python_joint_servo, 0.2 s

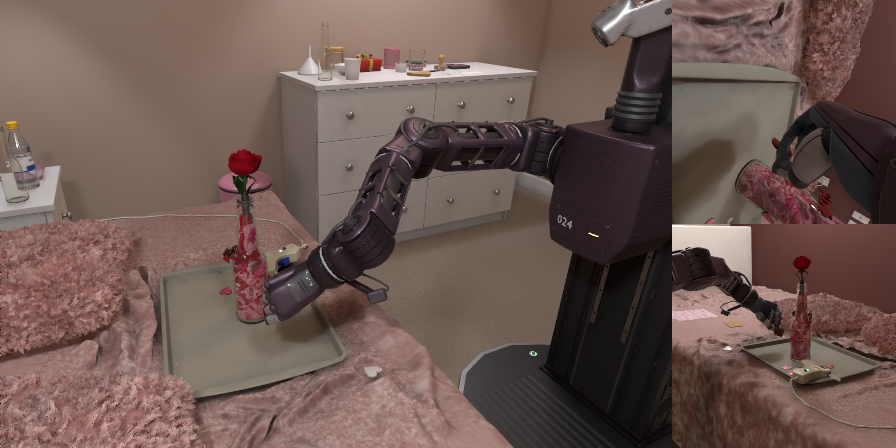R joints 99 5 -118 58 60 -71 26, 674 -87 71, 11 -74 -67, 93 31 -19, 0, tips 14 32 91, 16 42 91, 5 37 54, -8 36 49, -18 35 44. Torso joints 339. Camera 861 524 514, -39 -82 -42, -91 42 1
arm.servo_j([1.731, 0.086, -2.058, 1.018, 1.054, -1.238, 0.452])
arm.gripper.move(0.000)
arm.move_thumb(0.014, 0.032, 0.091)
arm.move_index(0.016, 0.042, 0.091)
arm.move_middle(0.005, 0.037, 0.054)
arm.move_ring(-0.008, 0.036, 0.049)
arm.move_little(-0.018, 0.035, 0.044)
torso.move(0.339)

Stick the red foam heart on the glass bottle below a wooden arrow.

arm.servo_j([1.759, 0.102, -2.100, 1.073, 1.026, -1.253, 0.346])
arm.gripper.move(0.001)
arm.move_thumb(0.016, 0.038, 0.087)
arm.move_index(0.016, 0.039, 0.090)
arm.move_little(-0.018, 0.035, 0.043)
